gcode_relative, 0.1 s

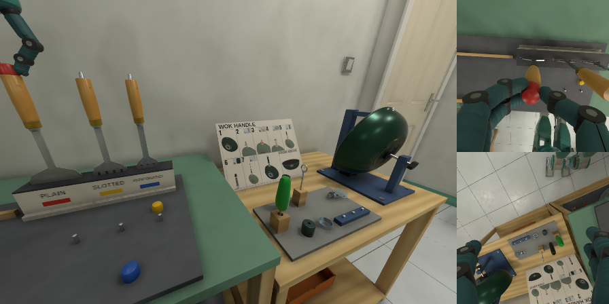R 329 -296 455, -1 0 -100, 0 100 0, 126, tips 0 -75 146, 12 74 147, -12 74 147. L 531 419 334, -1 2 -100, 37 -93 -2, 13, tips 0 15 145, 12 -13 146, -12 -17 146. Base. Camera 201 0 282, 94 0 -35, 0 -100 0

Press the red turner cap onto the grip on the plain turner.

T2 G91 G1 X0.0 Y0.1 Z-1.1 A0.0 B0.0 C0.0 S0.5
T2 M100 (thumb) 0.0 9.3 5.6
T2 M100 (index) 0.0 -7.4 3.8
T2 M100 (middle) 0.0 -9.0 4.1
